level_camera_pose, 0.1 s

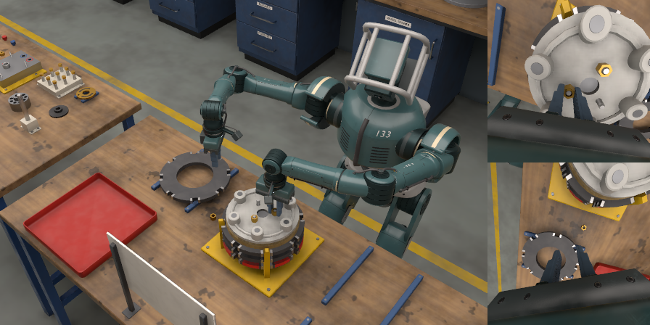R -131 1258 1385, 0 100 0, -20 0 -98, 29. L 59 1307 1193, 1 100 -1, -88 1 47, 18. Base. Camera 1490, -2 68 74, 100 3 0
R467815596500600500480500402029 L515827548501600499412501547018 B500500500

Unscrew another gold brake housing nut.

R467814596 L515827548500600499400500498000
